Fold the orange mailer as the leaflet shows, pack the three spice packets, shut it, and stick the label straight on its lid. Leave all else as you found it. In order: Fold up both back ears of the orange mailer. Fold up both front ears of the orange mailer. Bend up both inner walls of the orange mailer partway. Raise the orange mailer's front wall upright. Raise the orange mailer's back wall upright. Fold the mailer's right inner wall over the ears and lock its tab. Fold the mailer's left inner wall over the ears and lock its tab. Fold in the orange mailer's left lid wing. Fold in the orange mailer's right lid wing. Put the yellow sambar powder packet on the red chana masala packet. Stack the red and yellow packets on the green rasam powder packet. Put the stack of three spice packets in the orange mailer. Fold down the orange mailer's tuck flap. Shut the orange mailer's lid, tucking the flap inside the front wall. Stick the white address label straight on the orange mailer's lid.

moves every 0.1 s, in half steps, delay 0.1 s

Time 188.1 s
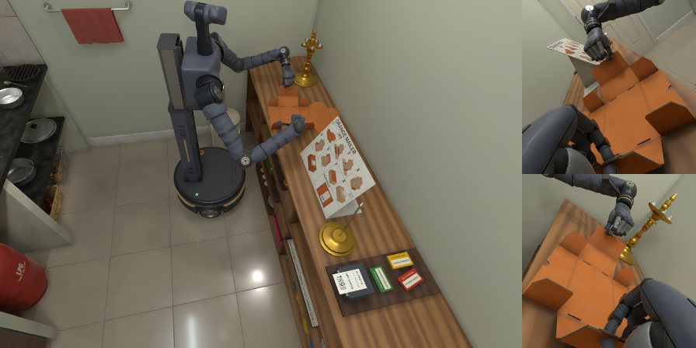C553 R563779540503596529511470595000t517533607i520548607m506543564r491541558l479540552e497767467 L557779629507596471478529593000t517467607i520453607m507456566r491460559l479460553e479768668

Rm500501499r499501498 Lm500500497
R500500500498500501500 L500500500502500499500
R501506497494500501500m500502499r499501499l500501499 L500506500507500501500m500499498r499499499l500499499
R502512495487500502500 L499512503512500503500
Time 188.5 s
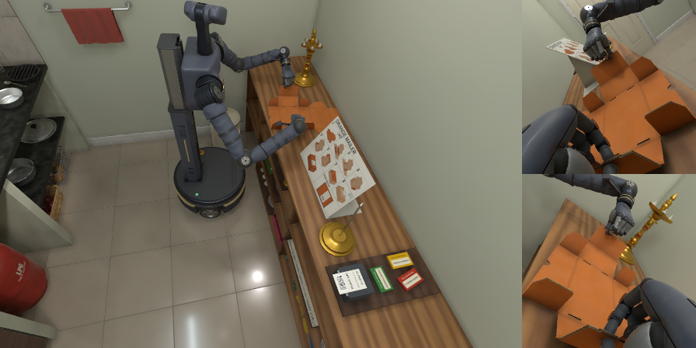C553 R563780539503596526511473596000t517533607i520548607m506545563r490542556l478542551e497767467 L557780629506597475478526594000t517467607i520452606m507456563r490459557l478459551e479768668

R500518496481500502500 L498518501516498506500
R500520500479500501500 L499520498520498506500r500499499
R500522504475500503500 L500522496525500506500
R500522509472500502500 L501522493528500507500
